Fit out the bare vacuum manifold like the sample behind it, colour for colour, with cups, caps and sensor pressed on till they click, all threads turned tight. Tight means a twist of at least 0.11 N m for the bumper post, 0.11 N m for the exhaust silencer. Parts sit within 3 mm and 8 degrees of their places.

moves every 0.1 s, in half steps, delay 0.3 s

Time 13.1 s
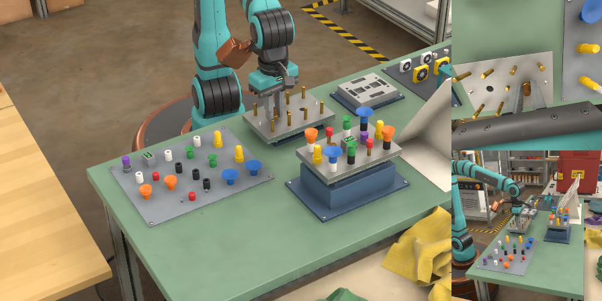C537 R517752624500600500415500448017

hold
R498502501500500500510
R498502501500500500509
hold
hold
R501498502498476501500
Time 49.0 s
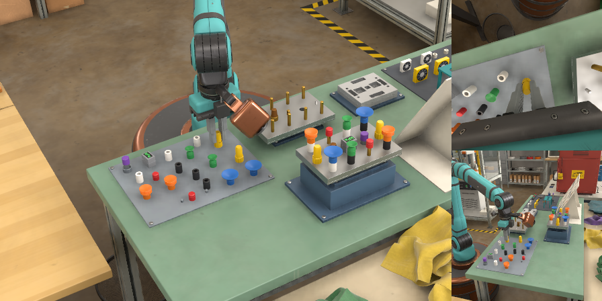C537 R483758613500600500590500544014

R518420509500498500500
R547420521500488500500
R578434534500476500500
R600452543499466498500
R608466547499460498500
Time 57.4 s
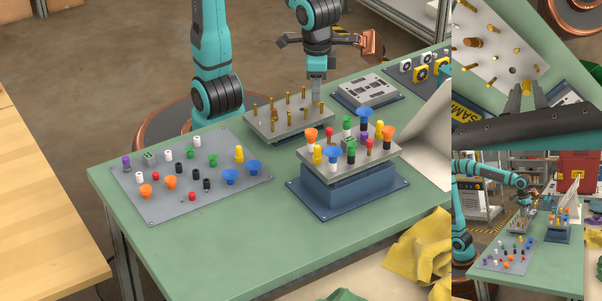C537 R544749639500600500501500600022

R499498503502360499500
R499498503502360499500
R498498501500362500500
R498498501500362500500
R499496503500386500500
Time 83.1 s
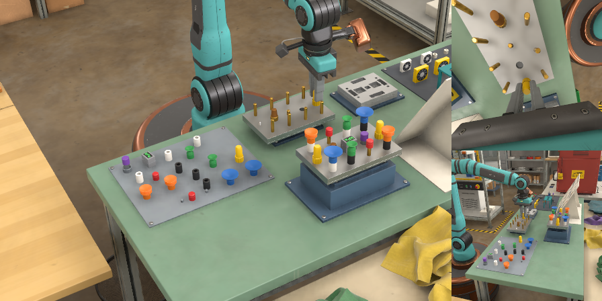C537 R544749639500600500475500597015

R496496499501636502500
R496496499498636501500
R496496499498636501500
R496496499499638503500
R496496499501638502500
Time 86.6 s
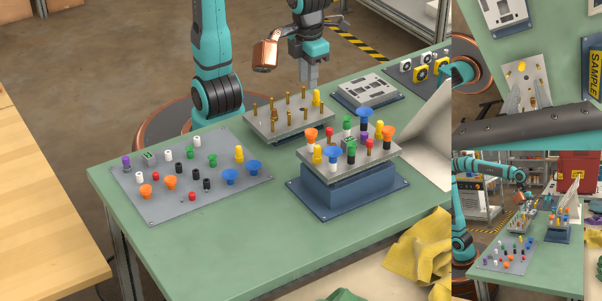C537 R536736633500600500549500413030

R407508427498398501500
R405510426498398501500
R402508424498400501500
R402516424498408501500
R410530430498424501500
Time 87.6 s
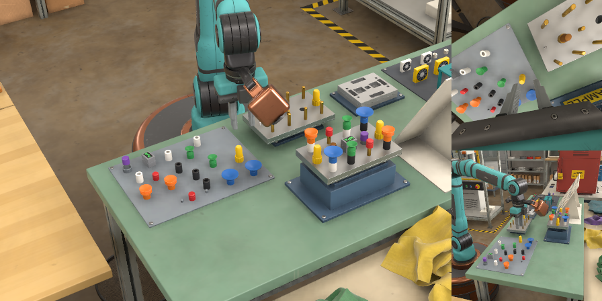C537 R497742600500600500596500529030

hold
hold
hold
hold
hold
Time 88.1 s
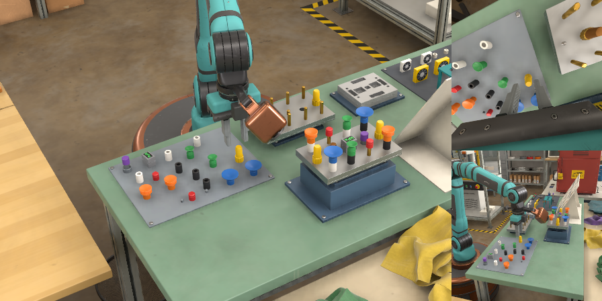C537 R494750598500600500594500534030

hold
R503498501
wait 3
R503506501
R506514500
R506528498
R504538499
R502538499
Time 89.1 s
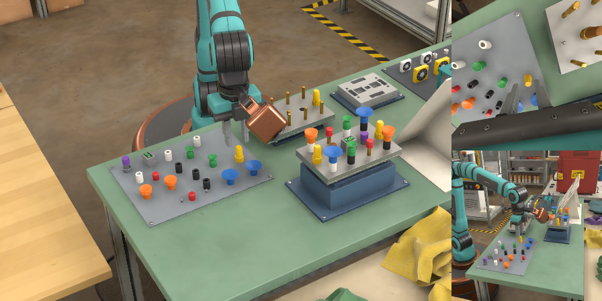C537 R495750598500600500594500534030

R501530502
hold
hold
hold
R501498502500500500478
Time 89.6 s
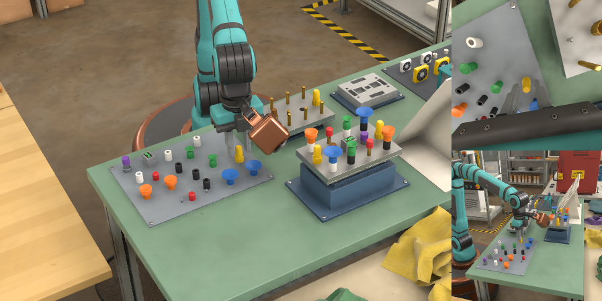C537 R496757597500600500594500534030

hold
hold
hold
hold
hold
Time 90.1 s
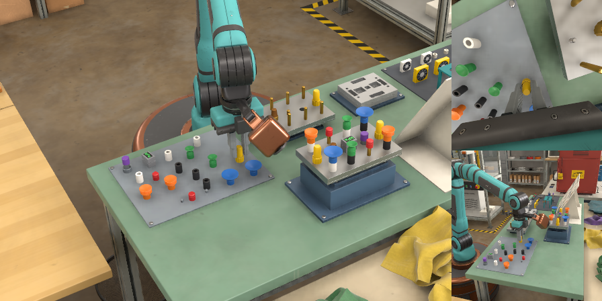C537 R496758598500600500594500534015

R500484500
R500468500
R501436502
R502414508500496500500
R513408527500478500500
R527422550500456500500
R538450566500430500500
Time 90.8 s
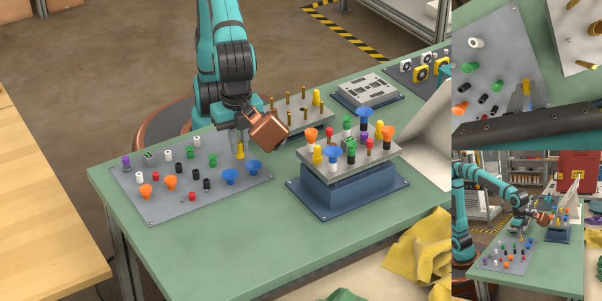C537 R496754598500600500594500534015

R542476573500412500500
R543496574500400500500
R543506574501402497500
R536516566501424497500
R527526552502452499500
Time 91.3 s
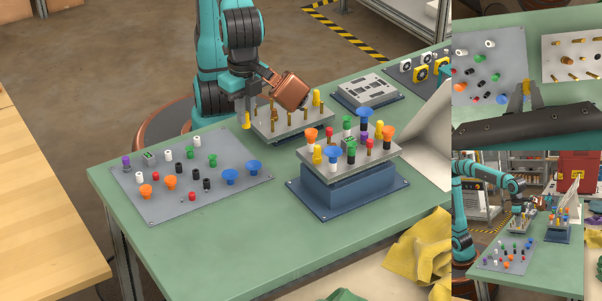C537 R501740607499600500576501565015

R516528531
R509520514500492500500
R504512505
hold
hold
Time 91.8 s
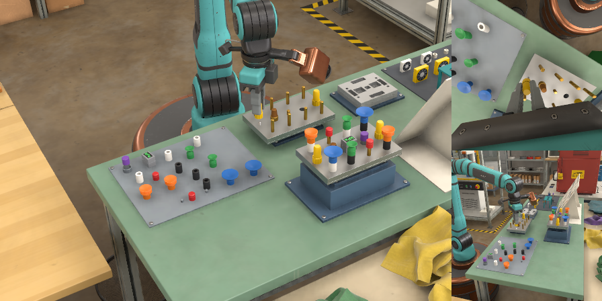C537 R508744619499600500535500594015

hold
R499502503
R498506501
R498514501
R498518501
R499514503
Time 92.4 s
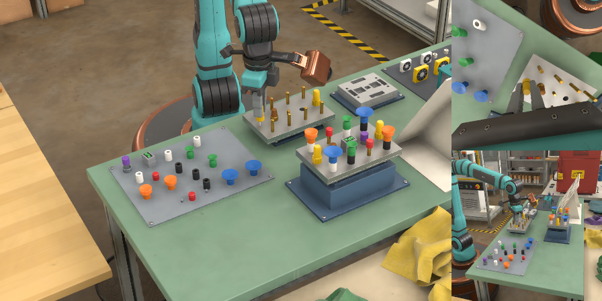C537 R509746620500600500534500594015

hold
hold
R499502503500546500500
R499502503500592500500
R499502503500626500500
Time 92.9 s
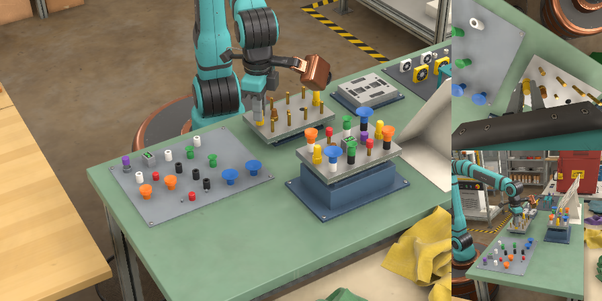C537 R508748620500600500535500594015

R499502503500636500500
R499502503500640500500
R499502503500640500500
R499502503500640500500
R499502503500640500500
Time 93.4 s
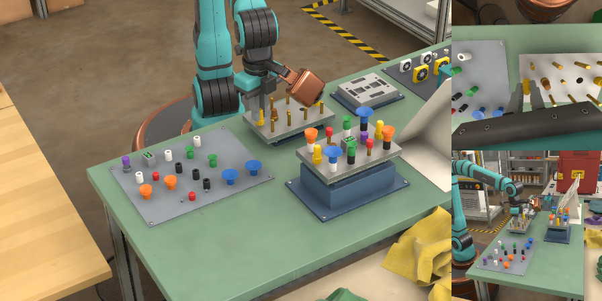C537 R508748620500600500582500557015

R499502503500642500500
R499502503500642500500
R499502503500640500500
R499502503501640502500
R499502503500640500500
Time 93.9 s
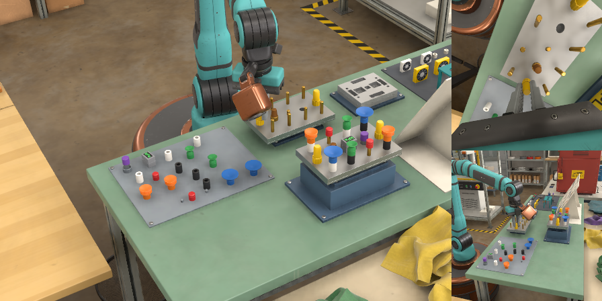C537 R508748620500600500591500458015

R499500503500640500500
R499500503502640499500
R499500503502640499500
R499500503502640499500
R499500503502640499500
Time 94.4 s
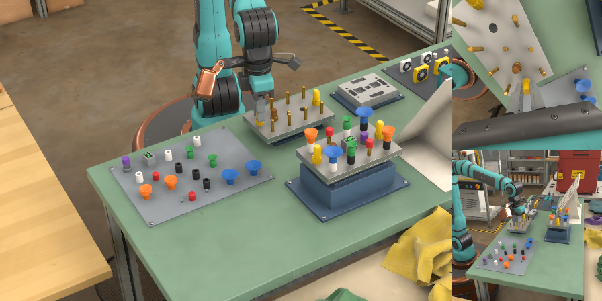C537 R508748620500600499510499401015

R499500503502630499500
R499500503502590499500
R499500503502546499500
R499500504500516500500
hold
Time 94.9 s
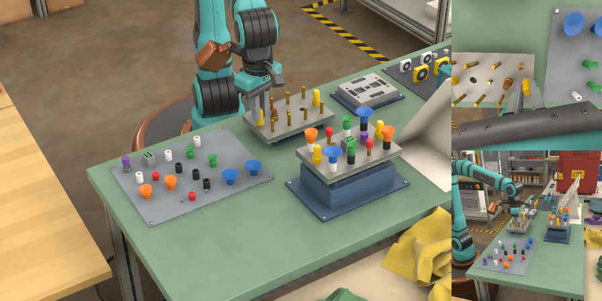C537 R508748620500600499421500439015

hold
R499500503502500499510
R499500503502500499508
hold
R501498502500472500500
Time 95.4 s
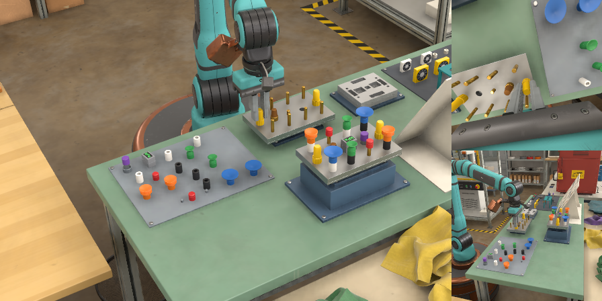C537 R508748620500600499410500457015

R501498502500426500500
R501498502500386500500
R499498503500366500500
R499498503497362499500
R499498503497360499500
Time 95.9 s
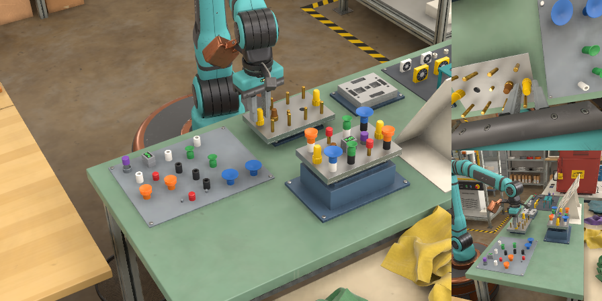C537 R508749620500600500418500443023

R499498503497360499500
R501498502498360501500
R501498502498360501500
R501496502500360500500
R498496501500360500500
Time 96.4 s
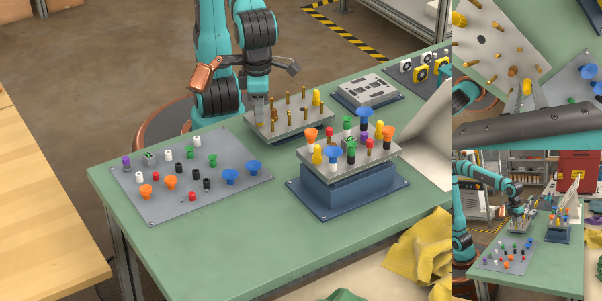C537 R508749620500600500505500400023

R498498501500360500500
R499498503499360498500
R499498503499360498500
R499498503499360498500
R501498502499360498500
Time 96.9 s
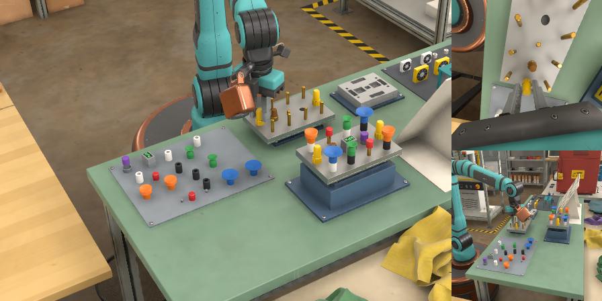C537 R508749620499600501589501454023

R501498502499360498500
R501498502499360498500
R498498501500360500500
R498498501500360500500
R498498501502360499500
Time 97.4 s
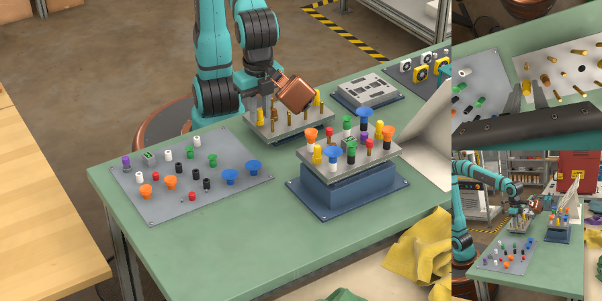C537 R509749620500600500585500553023

R499496503502360499500
R501496502502360499500
R501498502500360500500
R501498502500360500500
R499498503500360500500
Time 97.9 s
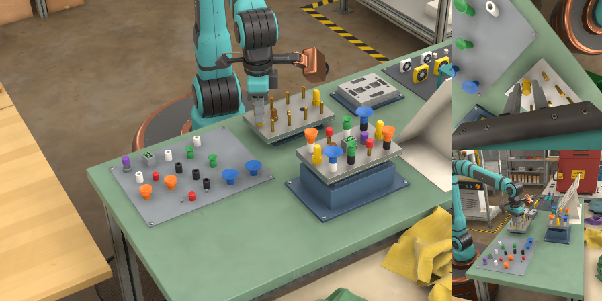C537 R508749620500600500496500600023

R499498503500362500500
R498498501500362500500
R500498500501390502500
R501498502501434502500
R501498502
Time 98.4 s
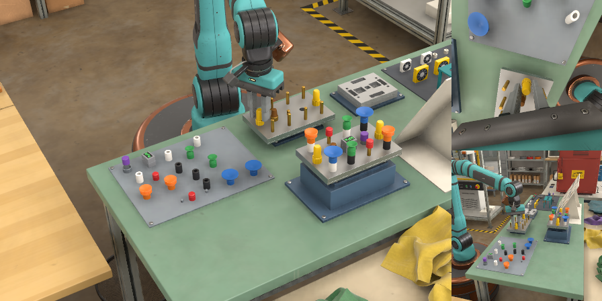C537 R508749620500600499412501547023

R499498503500494500485
hold
R499498503500500500500
hold
hold
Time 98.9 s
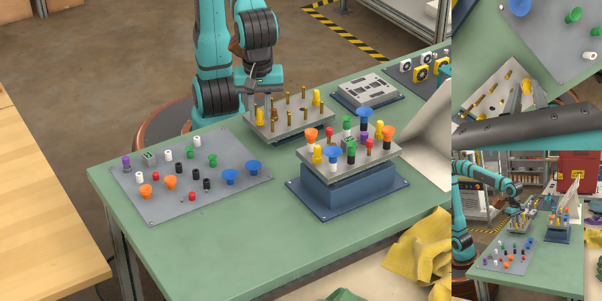C537 R508749620500600500400500499023

hold
R499498503500546500500
R499498503500590500500
R499498503500626500500
R499498503500634500500
R499498503500638500500
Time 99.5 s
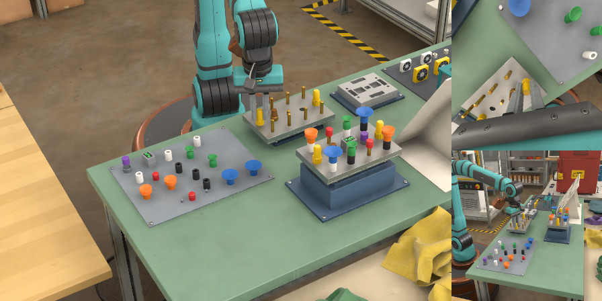C537 R508749620500600500400500505014

R499498503500638500500
R499498503500638500500
R499498503500638500500
R499498503500638500500
R499496503500638500500
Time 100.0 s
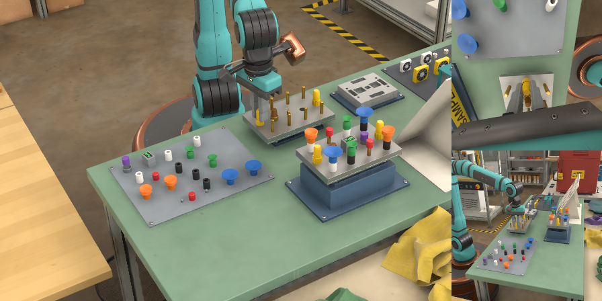C537 R509749620500600500447500585014

R499496503500638500500
R499496503500638500500
R499496503500638500500
R499496503500638500500
R499496504500638500500
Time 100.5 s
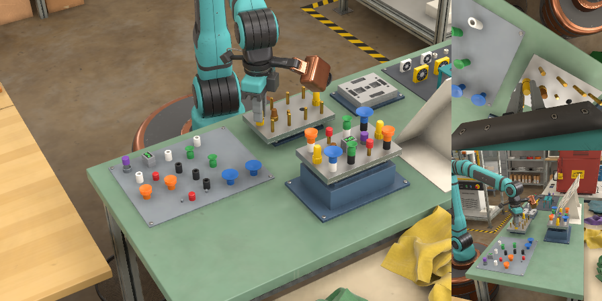C537 R509749620500600500545500590014

R499496504500638500500
R499496504500638500500
R499496504500638500500
R499496504500638500500
R499496504500638500500
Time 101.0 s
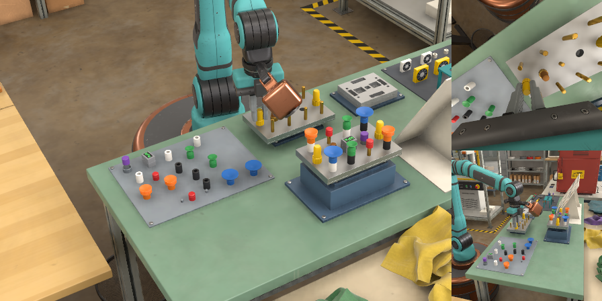C537 R508749620500600500600500509015

R499496504500638500500
R499496504500638500500
R499496504500638500500
R501496504500638500500
R501496504500638500500
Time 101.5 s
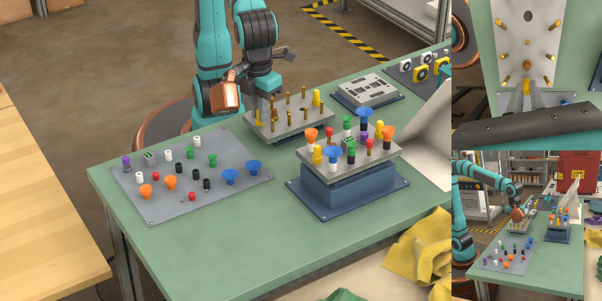C537 R508749620500600500560500420015

R501496504502638499500
R501496502502638499500
R501496502502638499500
R501496502502618499500
R501496502500574500500
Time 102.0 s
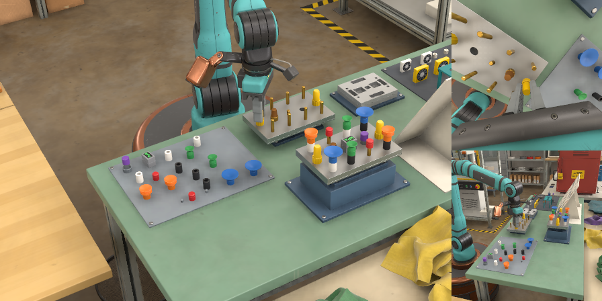C537 R508749620500600499463500407015

R501496502500534500500
hold
hold
hold
R501496502500500500510
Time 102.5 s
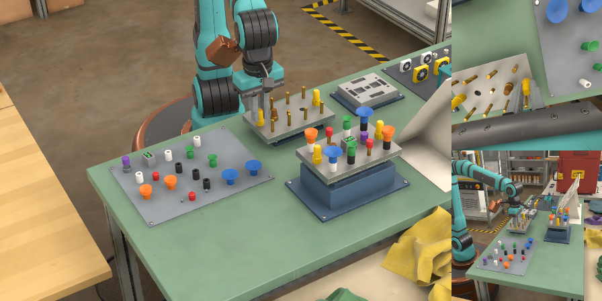C537 R508749620500600500410500456015

R501496502500500500508
hold
hold
R499498503500494500500
R499498503500458500500
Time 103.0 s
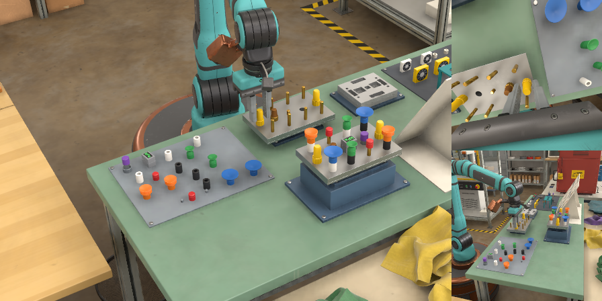C537 R509749620500600500410500457022

R499498503500414500500
R499498503500378500500
R501498502500364500500
R501498502500360500500
R500498500500360500500
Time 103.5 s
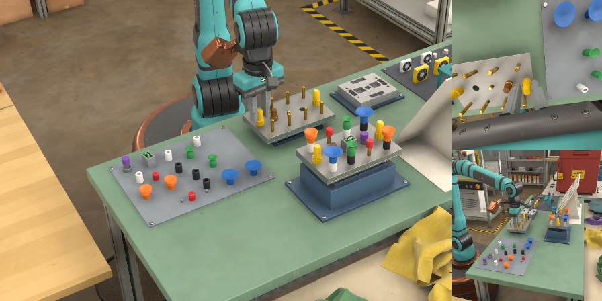C537 R508749620500600500421500439023

R498498501500360500500
R499498503500360500500
R499498503497360499500
R499498503497360499500
R499496503497360499500
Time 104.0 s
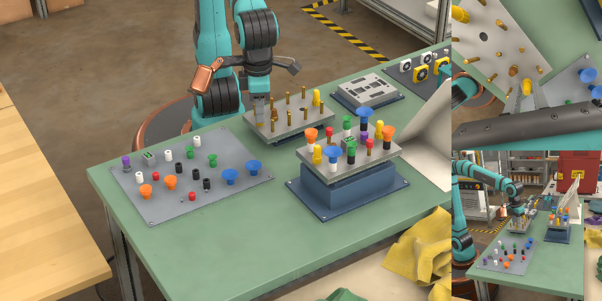C537 R508749620500600501511501401023

R501496502500360500500
R501498502500360500500
R501498502499360498500
R499498503499360498500
R499498503499360498500
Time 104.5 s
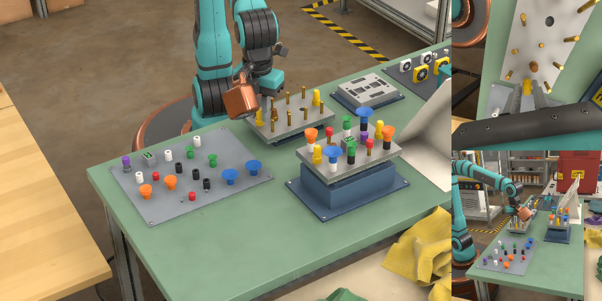C537 R508749620500600500591500459023

R498498501500360500500
R498498501500360500500
R498498501502360499500
R499498503502360499500
R501498502502360499500
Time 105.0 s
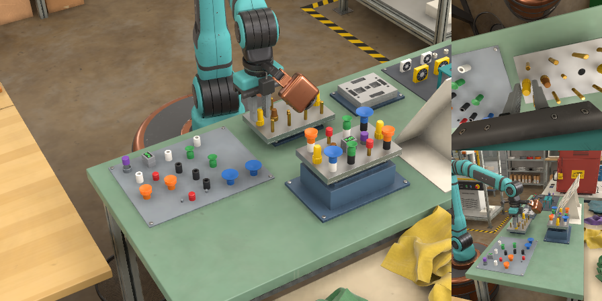C537 R508749620499600500581501559023

R501496502501360497500
R501496502501360497500
R498498501500360500500
R498498501500360500500
R499498503500360500500
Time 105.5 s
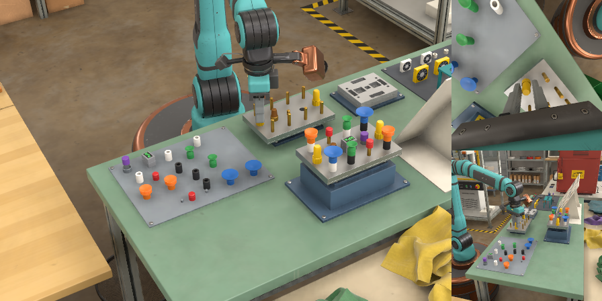C537 R508749620500600500490500600023

R501498502500362500500
R501498502500366500500
R501498502501402502500
R499498503501446502500
hold
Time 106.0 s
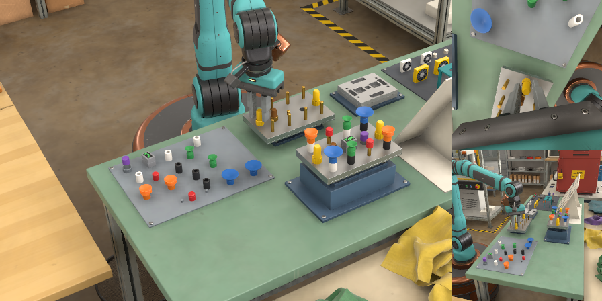C537 R508749620501600500409501542023

R499498503500496500485
hold
hold
hold
hold
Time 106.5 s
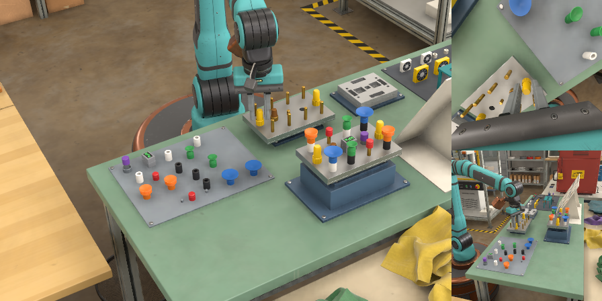C537 R508749620500600500400500499015

hold
R500498500500546500500
R500498500500592500500
R500498500500626500500
R498498501500634500500
R498498501500638500500
R498498501500638500500
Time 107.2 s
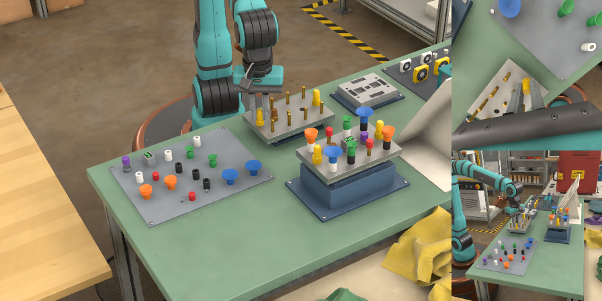C537 R508749620500600500402500521014

R498498501500638500500
R498498501500638500500
R497498503500638500500
R497496503501638502500
R497496503501638502500
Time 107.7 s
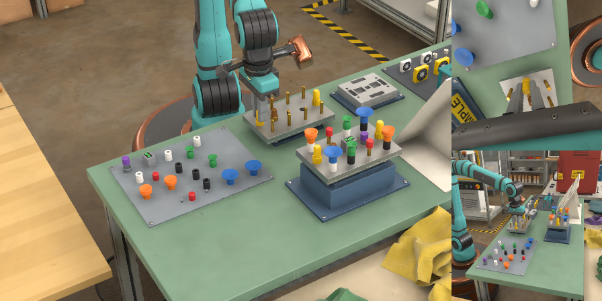C537 R509749620500600500466500594014

R497496503501638502500
R497496503500638500500
R497496505501638502500
R497496505501638502500
R497496505501638502500
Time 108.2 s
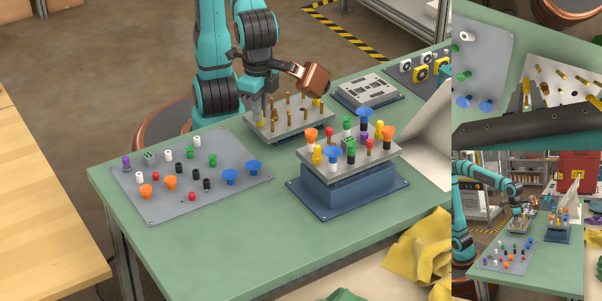C537 R509749620500600500562500578014

R497496505500638500500
R499496504502638499500
R499496504502638499500
R499496504502636499500
R499496504502636499500
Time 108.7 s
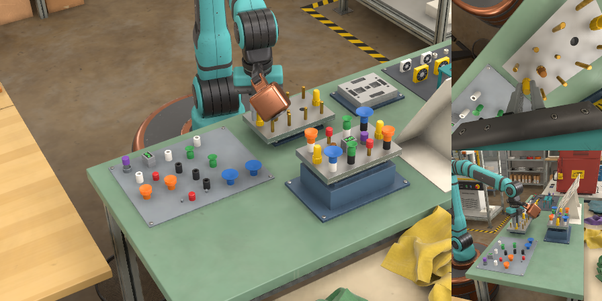C537 R508749619500600499599500488014

R499496504502638499500
R501496504502638499500
R501496504502638499500
R501496504502638499500
R501496504502638499500
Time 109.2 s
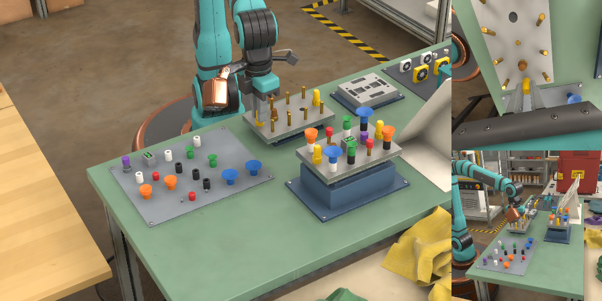C537 R508749620500600499542500409014

R501496504500636500500
R501496502500636500500
R501496502500616500500
R501496502499574498500
hold
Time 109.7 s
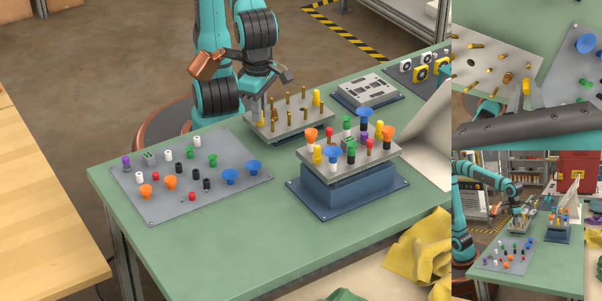C537 R508749620499600500444499417014

hold
R501496502500502500500
hold
hold
R501496502499500498510
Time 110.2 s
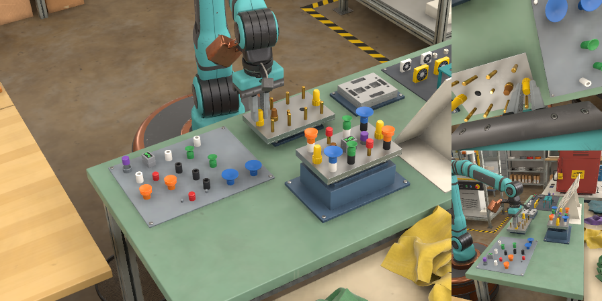C537 R508749620500600500410500456014

R501496502499500498508
hold
R500498500500500500500
R498498501500496500500
R499498503500458500500
